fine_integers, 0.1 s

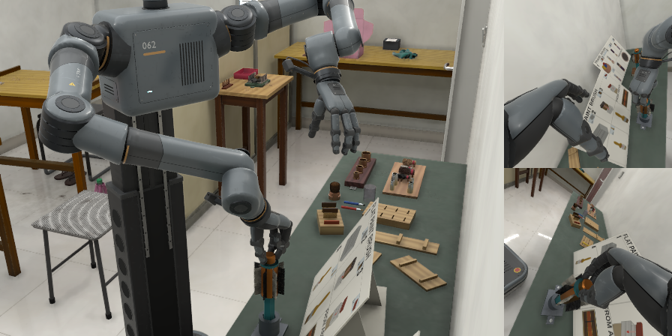R 507 -10 222, 0 -1 -100, -18 98 -1, 19, tips 16 29 124, 25 65 125, 6 65 125, -13 42 57. L 472 192 434, -3 -16 -99, -98 18 0, 96, tips 17 13 122, 29 -106 123, 6 -107 125, -18 -107 121. Base. Camera 1329 -671 885, -73 55 -39, 61 80 -1
50733,-982,22205,2858,-31284,116,1927,1618,2934,12373,2512,6478,12491,560,6544,12473,-1346,4191,5707,47184,19178,43450,19351,-23124,1594,9600,1686,1265,12195,2906,-10597,12349,560,-10689,12459,-1799,-10703,12099,0,0,0

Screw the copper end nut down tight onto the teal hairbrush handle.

50640,-880,22108,-2002,-31383,-20,477,1826,4326,11980,2416,5722,12293,560,5890,12258,-1330,4155,5727,47227,19243,43403,19354,-23121,1589,9600,1683,1260,12197,2905,-10594,12350,560,-10686,12460,-1800,-10705,12098,0,-1,1
